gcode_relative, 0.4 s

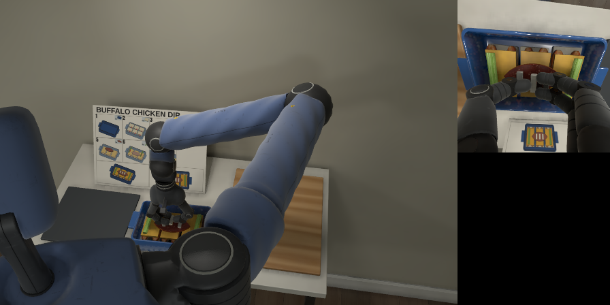R 659 -238 72, 0 0 -100, 41 91 0, 7, tips 0 -16 159, 15 13 159, -15 13 159. Camera -334 -163 1332, 69 -19 -70, -28 -96 -2

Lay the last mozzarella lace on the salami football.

G91 G1 X0.0 Y0.0 Z-1.9 A0.0 B0.0 C0.0 S11.6
M100 (thumb) 0.0 -6.7 1.1
M100 (index) 0.0 6.1 1.5
M100 (middle) 0.0 6.7 2.0
